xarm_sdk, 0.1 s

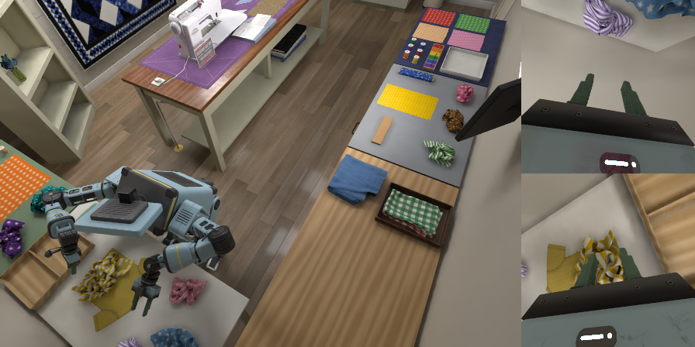R 556 -183 157, 53 -2 -84, -23 -96 -12, 40. L 532 310 253, 86 7 -51, -8 100 1, 50. Base. Camera 435 966 1576, -47 -32 -82, -47 88 -8
right.set_servo_cartesian([555.9, -182.6, 157.2, -171.7, -31.4, -17.9])
right.set_gripper_position(311)
left.set_servo_cartesian([532.0, 309.7, 252.6, 179.3, 59.6, -176.2])
left.set_gripper_position(386)
base.move(0.0, 0.0, 0.0)

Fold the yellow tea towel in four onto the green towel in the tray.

right.set_servo_cartesian([577.4, -184.7, 131.6, -169.7, -27.2, -25.9])
left.set_servo_cartesian([532.1, 309.6, 252.6, 179.3, 59.6, -176.2])
